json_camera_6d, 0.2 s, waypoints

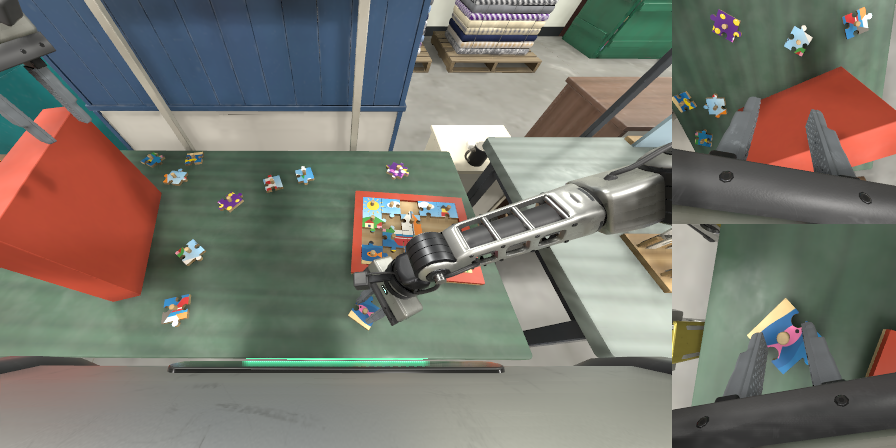R 67 183 485, -37 64 67, -41 -76 50, 33. L -400 -146 325, 0 55 84, -38 77 -51, 44. Base. Head 0 57. Camera 538, 0 -55 -84
{"right": {"position": [0.067, 0.183, 0.485], "rotation": [-0.834, 0.087, -0.545, -0.407, -0.764, 0.500], "gripper": 0.033}, "left": {"position": [-0.400, -0.146, 0.325], "rotation": [0.926, 0.316, -0.206, -0.377, 0.773, -0.510], "gripper": 0.044}, "base": [0.000, 0.000, 0.000], "head": [0.001, 0.993]}

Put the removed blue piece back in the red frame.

{"right": {"position": [0.066, 0.187, 0.489], "rotation": [-0.834, 0.086, -0.545, -0.406, -0.765, 0.500], "gripper": 0.022}, "left": {"position": [-0.400, -0.146, 0.325], "rotation": [0.926, 0.315, -0.206, -0.377, 0.773, -0.510], "gripper": 0.044}, "base": [0.000, 0.000, 0.000], "head": [0.001, 0.993]}
